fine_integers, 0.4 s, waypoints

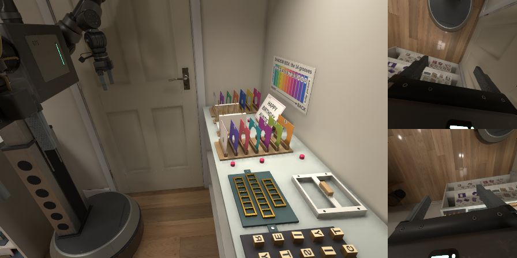R 393 -654 348, 0 0 -100, 0 100 0, 110. L 302 95 289, 0 0 -100, 0 100 0, 110. Base. Camera 640 -924 515, 6 88 -47, 99 -12 -8
39328,-65413,34752,-8,-31415,-8,11000,30237,9550,28932,3,-31406,-9,11000,0,0,0

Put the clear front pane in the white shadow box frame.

39218,-65453,34766,-20,-31415,-2,11000,30182,9605,28968,4,-31410,-5,11000,5516,-591,-2227
